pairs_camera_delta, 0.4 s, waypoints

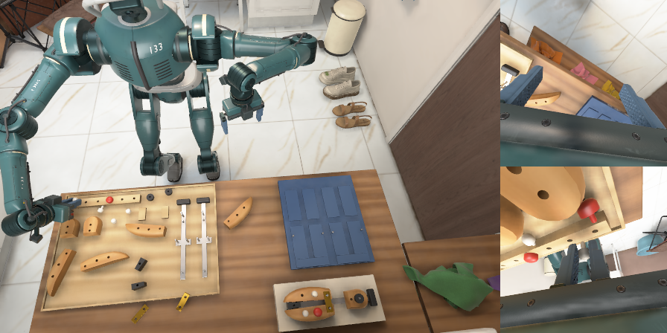R -605 122 989, 11 -16 98, -98 -17 9, 16. L -26 -142 949, -2 46 89, 90 -38 21, 110. Base. Camera 1756, 2 -46 -89

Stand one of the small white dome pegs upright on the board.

R: position x=+0 y=+2 z=+0 rotation rx=+2.5 ry=-0.1 rz=+0.2 grip=-16 | L: position x=+0 y=+0 z=+0
